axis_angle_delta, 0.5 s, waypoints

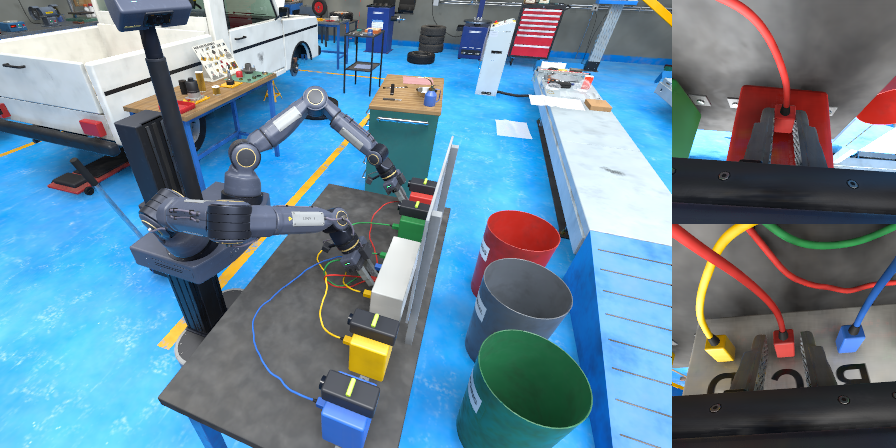R 647 -50 898, 57 0 -82, 0 100 0, 30. L 652 410 898, 58 0 -82, 0 100 0, 17. Base. Camera 807 -785 1665, -28 75 -60, 93 36 0

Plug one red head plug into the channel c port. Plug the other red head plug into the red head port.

right position: -0.3 0.1 0.2; rotation: 0.59 0.77 -0.26 0.4
left position: -0.4 -0.1 0.2; rotation: -0.81 0.55 -0.22 0.7; gripper: 3.0
base: 0.0 0.0 0.0
